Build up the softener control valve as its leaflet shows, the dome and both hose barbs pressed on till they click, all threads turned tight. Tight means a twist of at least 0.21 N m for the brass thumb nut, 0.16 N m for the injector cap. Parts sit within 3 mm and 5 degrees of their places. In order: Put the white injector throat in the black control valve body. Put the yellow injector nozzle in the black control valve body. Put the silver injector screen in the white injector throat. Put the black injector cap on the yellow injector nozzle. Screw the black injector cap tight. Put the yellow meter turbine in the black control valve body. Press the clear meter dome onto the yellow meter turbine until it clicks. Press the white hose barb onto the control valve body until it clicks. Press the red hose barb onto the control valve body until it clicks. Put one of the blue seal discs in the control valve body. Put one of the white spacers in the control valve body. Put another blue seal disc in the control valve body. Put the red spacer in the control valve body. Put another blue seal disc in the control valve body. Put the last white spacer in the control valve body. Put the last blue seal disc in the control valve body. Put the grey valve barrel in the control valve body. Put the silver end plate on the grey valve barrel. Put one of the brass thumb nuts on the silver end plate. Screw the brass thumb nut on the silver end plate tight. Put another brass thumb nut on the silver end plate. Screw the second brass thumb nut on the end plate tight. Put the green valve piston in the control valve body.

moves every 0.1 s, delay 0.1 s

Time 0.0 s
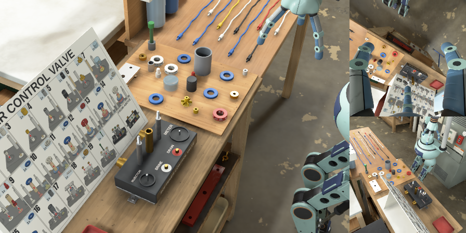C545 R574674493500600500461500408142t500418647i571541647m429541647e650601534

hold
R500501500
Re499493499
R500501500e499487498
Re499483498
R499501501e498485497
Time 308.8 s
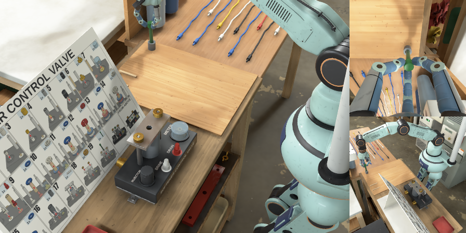C545 R482736602500600500445500584019t500485647i516509647m485509647e544653544

R500483500t500515492i481489488m519489488
R500484500i482490489m518490489
R501485499t500513493
R501481492500498500500
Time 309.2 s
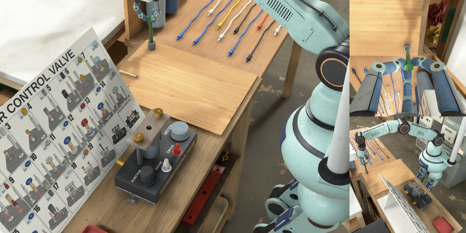C545 R482729602500600500445500584016t500486646i515508646m486508646e545650544

R500476483500495500500
R500474470500492500500
R501474459500489500500
R502477453500487500500
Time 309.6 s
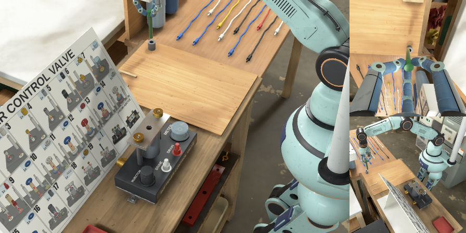C545 R482720595499600500439499580016t500486646i515508646m486508646e547640538

R501480451500485499500
R501482449500485499500
R501483448499485499500
R501484448499485500500
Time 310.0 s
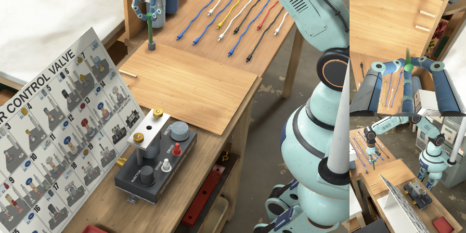C545 R483711574499600501424499565016t500486646i515508646m486508646e551624525

R501486448499485500500
R501487448499485500500
R501487447499485499500
R501488448500485499500
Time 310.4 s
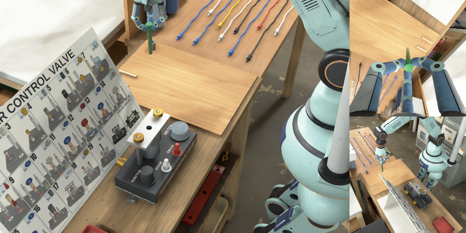C545 R483705551499600500411499546016t500486646i515508646m486508646e557614513

R501489447500485500500
R501490447499485500500
R501491447499485499500
R501492447499485499500
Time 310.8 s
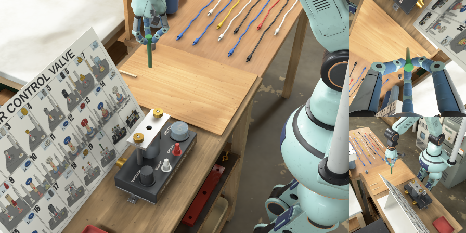C545 R484700528499600501403499525016t500486646i515508646m486508646e562608503

R501493447499485500500
R502493446499485500500
R501494446499485500500
R501496447499484500500
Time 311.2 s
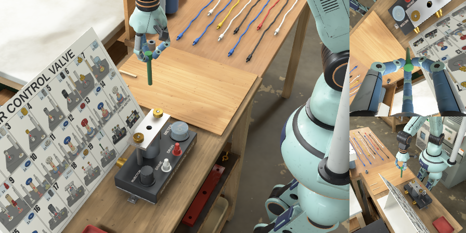C545 R485697501500600501400500499016t500486646i515508646m486508646e566604493

R501498447500484500500
R501502449500485500500
R501505452499487500500
R501509465499490500500
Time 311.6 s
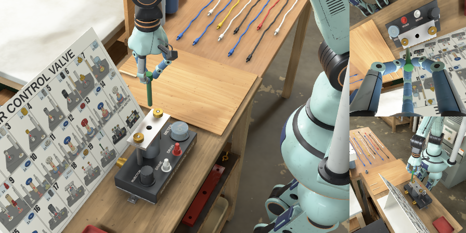C545 R485697481499600501402500479016t500486646i515508646m486508646e567604487

R500512479499494500500
R500509491
R500503498499499500500
hold
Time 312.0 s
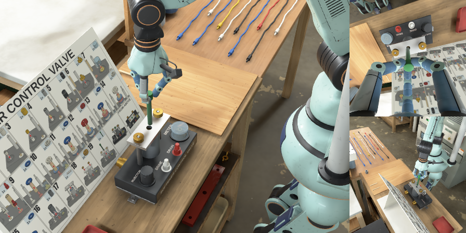C545 R485701471499600500405500469016t500486646i515508646m486508646e565605484

hold
R498501501500501500500
R496503501
R497505501
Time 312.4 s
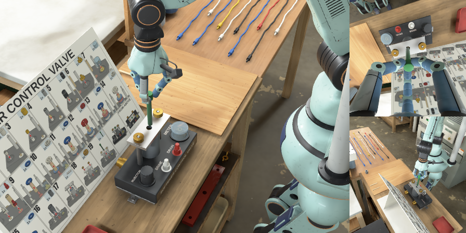C545 R485701471499600500405499469016t500486646i515508646m486508646e565605484

R499505501
R501504500
R500504500i482491490
R500505500
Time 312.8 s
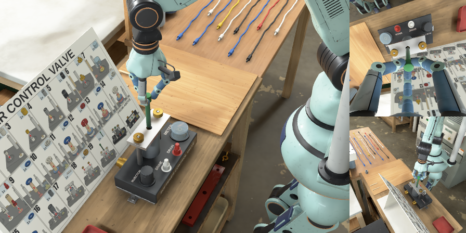C545 R485703471500600500405500469016t500486646i515508646m486508646e563606484

R500507500
hold
hold
hold
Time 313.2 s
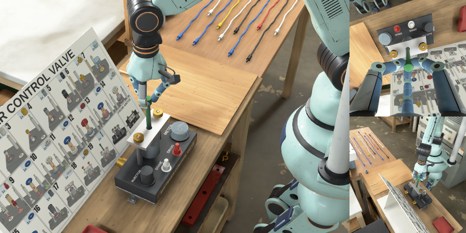C545 R484705471500600500405500469016t500486646i515508646m486508646e563606484

R500508500
R500518500
R500526500500500501500
R500530501
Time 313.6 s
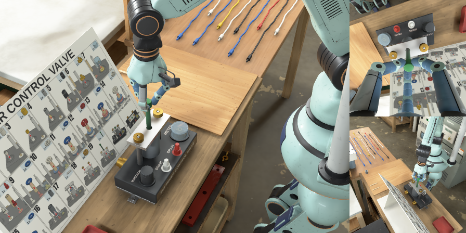C545 R484710471499600500405499469016t500486646i515508646m486508646e560607484

R500531501
R500530500
R500525500
R500517500500500501500
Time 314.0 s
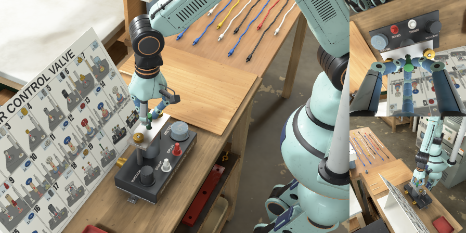C545 R484722471499600500405499469016t500486646i515508646m486508646e556610483

R500508500
hold
hold
hold
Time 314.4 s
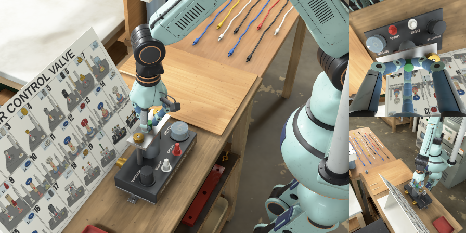C545 R484727471498600500405498469016t500486646i515508646m486508646e554612483

hold
Rt500507497i491495495m510495495
R500498501t500499500i499500500m501500500
R500497500t500498500i502501500m498501500
R500496500t500496500i503502500m496502500
R500492500t500496500i504502500m496502500
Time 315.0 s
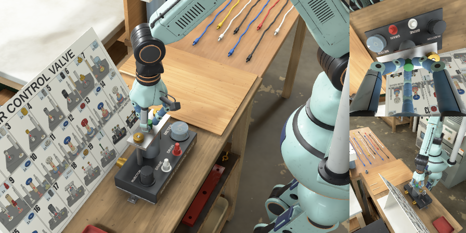C545 R484726471498600500405498469019t500484646i516509646m485509647e554611483

R500488500i503502500m497502500
R500491500t500496500i501501500
Rt500497500
hold
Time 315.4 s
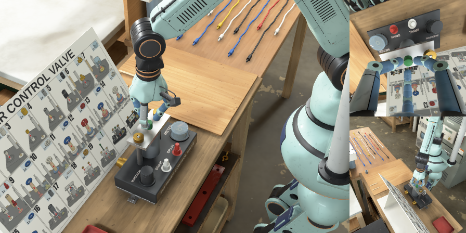C545 R484722471498600500405498469028t500479646i520511646m481511646e556610483

R500500500
Rt500499500i501500500
Rt500492500i507504500m493504500
R500499500t500480500i517510500m483510500
R501497500t500481500i517510500m483510500
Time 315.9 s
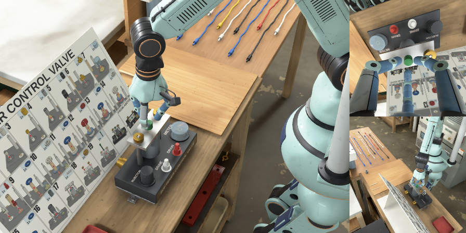C545 R484722471498600500405498469031t500476646i521512646m480511646e556610483

R504493499500499500500t500487500i512507500
R509489497500498500500
R515485495500496500500
R520483494500495499500
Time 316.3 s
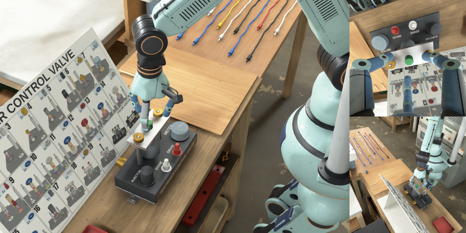C545 R487719470498600500406498467069t500458646i537521646m463521646e561607483

R524482493500494499500
R525482492500494499500
R526482492500494499500
R527483492500493499500
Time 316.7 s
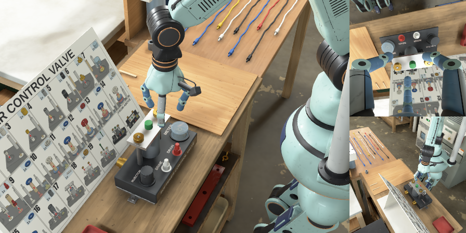C545 R498711467499600500409499459070t500457646i537521646m463521646e572601484

R527484492500493499500
R526485492500494499500
R523488492500494499500
R519491493500495499500
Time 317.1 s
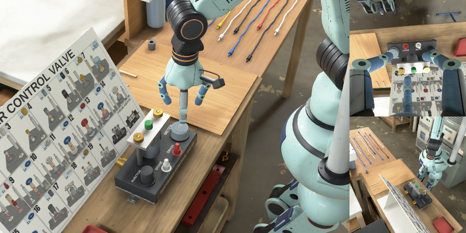C545 R509704464499600500413499450070t500457646i537521646m463521646e583597485

R515496496500496499500
R510499498
hold
R501500499
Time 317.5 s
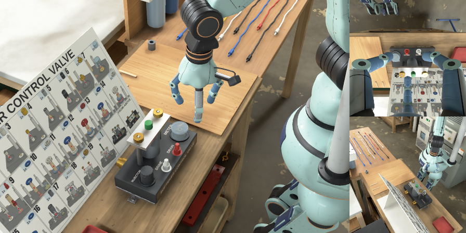C545 R515702462499600500416500446070t500457646i537521646m463521646e586596486

hold
hold
hold
hold
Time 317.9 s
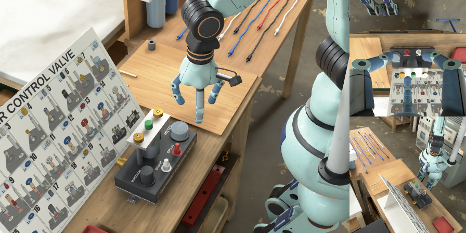C545 R515702462500600500416500446070t500457646i537521646m463521646e587596486

hold
hold
hold
hold
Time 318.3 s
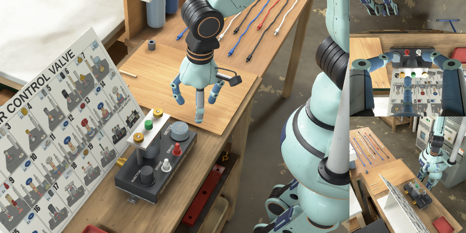C545 R515702462500600500416500446070t500457646i537521646m463521646e587596486

hold
hold
hold
hold
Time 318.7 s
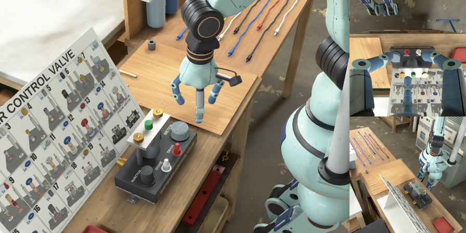C545 R515702462500600500416500446070t500457646i537521646m463521646e587596486

done
